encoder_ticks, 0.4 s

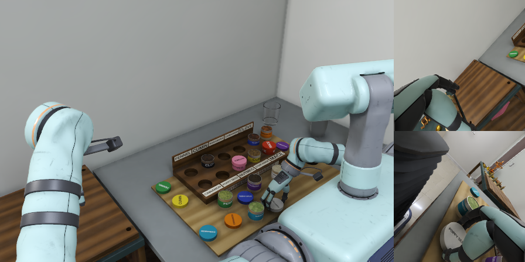R joints 22 59 -27 130 98 -80 -3, 335 -168 29, 0 -1 -100, 19 98 -1, 47, tips 13 10 105, 18 69 105, 3 70 105. L joints -4 100 52 109 135 -111 63, 374 418 384, 0 0 -100, -100 0 0, 81, tips 13 10 103, 18 -89 104, 3 -90 105. Torso joints 256. Base. Camera -175 517 810, 69 -50 -52, -60 -80 -2
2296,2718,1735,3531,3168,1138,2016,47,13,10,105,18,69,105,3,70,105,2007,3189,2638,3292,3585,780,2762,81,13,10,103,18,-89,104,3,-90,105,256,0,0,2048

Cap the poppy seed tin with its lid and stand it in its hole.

2299,2800,1832,3542,3206,1153,2135,32,15,45,95,17,44,100,4,56,102,2007,3190,2638,3292,3585,780,2763,81,13,10,103,18,-89,104,3,-90,105,256,0,0,2048
